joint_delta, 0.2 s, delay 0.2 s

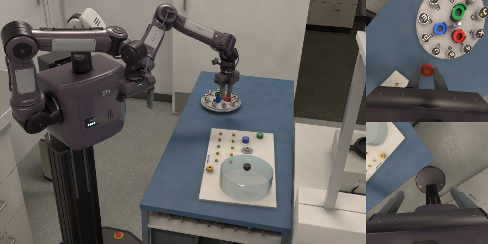R joints 166 10 -110 107 -52 69 -161, 305 37 1217, 0 0 -100, 0 -100 0, 110. L joints 28 132 -65 93 -58 35 58, 173 680 993, 1 -1 -100, 21 98 -1, 28. Torso joints 705. Base. Camera 1333 -785 1952, -60 61 -51, 71 71 1

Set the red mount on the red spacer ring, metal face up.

R500500500500500500499500 L470426416316540556427472 B500500500
